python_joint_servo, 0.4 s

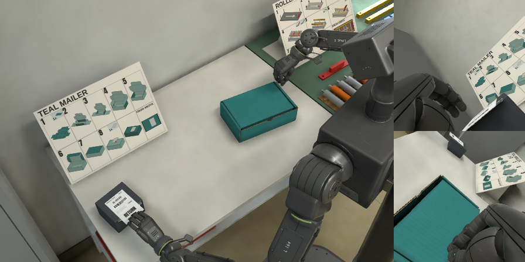R joints 46 63 -59 86 -74 55 121, 513 -302 142, 2 4 -100, 43 90 5, 0, tips 12 36 104, 17 43 106, 3 41 105, -10 42 103, -23 44 92. L joints -10 29 14 75 -17 28 47, 506 455 88, 83 -2 -56, -56 1 -83, 27, tips 13 -20 104, 18 -59 105, 4 -60 105, -11 -60 102, -23 -62 92. Torso joints 866. Base. Camera -181 819 1391, 47 -44 -76, -72 -69 -5
right.servo_j([0.810, 1.091, -1.027, 1.494, -1.293, 0.957, 2.108])
right.gripper.move(0.000)
right.move_thumb(0.012, 0.036, 0.104)
right.move_index(0.017, 0.043, 0.106)
right.move_middle(0.003, 0.041, 0.105)
right.move_ring(-0.010, 0.042, 0.103)
right.move_little(-0.023, 0.044, 0.092)
left.servo_j([-0.174, 0.505, 0.240, 1.314, -0.302, 0.487, 0.815])
left.gripper.move(0.027)
left.move_thumb(0.013, -0.020, 0.104)
left.move_index(0.018, -0.059, 0.105)
left.move_middle(0.004, -0.060, 0.105)
left.move_ring(-0.011, -0.060, 0.102)
left.move_little(-0.023, -0.062, 0.092)
torso.move(0.866)
base.move(0.000, 0.000, 0.000)

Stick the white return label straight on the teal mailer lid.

right.servo_j([0.809, 1.093, -1.027, 1.495, -1.293, 0.956, 2.107])
right.gripper.move(0.001)
right.move_thumb(0.014, 0.043, 0.102)
right.move_index(0.017, 0.037, 0.104)
right.move_middle(0.003, 0.039, 0.104)
right.move_little(-0.023, 0.045, 0.092)
left.servo_j([-0.026, 0.468, 0.207, 1.145, -0.314, 0.557, 0.763])
left.gripper.move(0.028)
left.move_thumb(0.013, -0.019, 0.104)
left.move_index(0.018, -0.060, 0.105)
left.move_middle(0.004, -0.059, 0.105)
